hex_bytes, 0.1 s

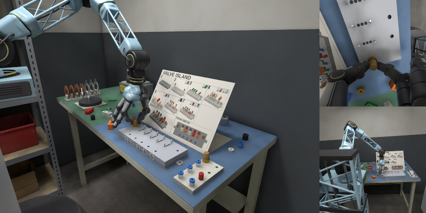R -118 382 851, -8 100 -3, -91 -9 -40, 12, tips 0 -19 175, 30 103 174, 0 17 177, -30 95 177. Base. Camera 443, 0 35 94, 100 0 0

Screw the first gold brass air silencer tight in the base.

8058037F9800800800FFF8007CE8288007F880E80084C840800800800800800800
